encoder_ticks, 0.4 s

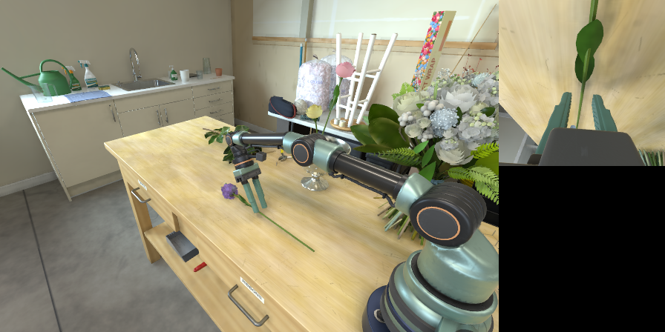R joints 7 84 25 105 -8, 460 -53 34, -56 6 -83, 0 -100 -8, 27. Camera 45 397 532, 62 -61 -49, -70 -72 0
2122,2999,2331,3248,1957,27

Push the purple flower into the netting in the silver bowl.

2122,3039,2285,3253,1955,23
